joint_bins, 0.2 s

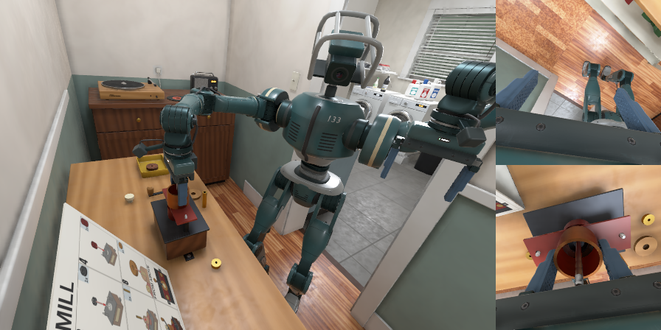R joints 97 26 -91 64 -86 95 63, 583 -178 150, 0 -1 -100, -41 -91 0, 58. L joints -11 127 34 108 131 -95 35, 357 312 316, 0 0 -100, 0 -100 0, 110. Torso joints 371. Base. Camera 913 220 529, -76 -45 -47, -56 82 13

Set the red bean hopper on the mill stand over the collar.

126 128 128 129 127 126 129 111 128 128 128 128 128 128 128 255 128 128 128 128
